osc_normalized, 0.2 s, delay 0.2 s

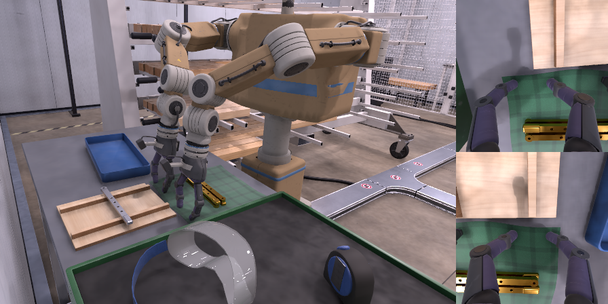R 461 -69 16, 17 -3 -98, -16 -99 0, 48, tips 0 -33 146, 0 32 146. L 487 93 16, 17 -2 -98, -16 -99 0, 49, tips 0 33 146, 0 -32 146. Base. Camera 904 653 459, -66 -66 -37, -72 69 5

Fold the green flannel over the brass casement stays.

[0.001, -0.002, 0.006, 0.000, 0.000, 0.000, 0.28, 0.000, 0.027, -0.001, 0.000, -0.028, -0.002, 0.007, 0.001, 0.004, 0.000, 0.000, 0.000, 0.29, 0.000, -0.024, 0.000, 0.000, 0.023, -0.004, 0.000, 0.000, 0.000]
